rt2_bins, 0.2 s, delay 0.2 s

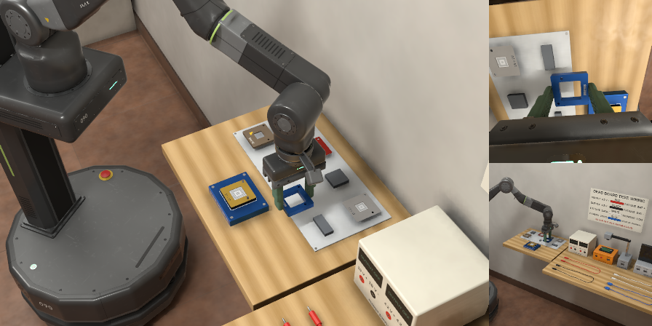R 732 -143 69, 0 0 -100, -64 -77 0, 57. Camera 1037 -925 1054, -32 61 -72, 91 41 -5

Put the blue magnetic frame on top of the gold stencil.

0 97 128 128 128 128 128 142
